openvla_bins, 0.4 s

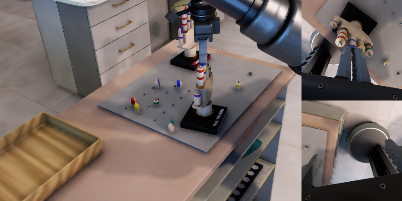R 586 -325 1198, 8 83 56, 97 5 -22, 110. L 147 -121 1004, 8 83 55, 9 -56 82, 5. Camera 708, -8 -83 -56

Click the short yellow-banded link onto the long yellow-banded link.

128 128 128 128 128 128 255 128 125 126 128 129 129 34
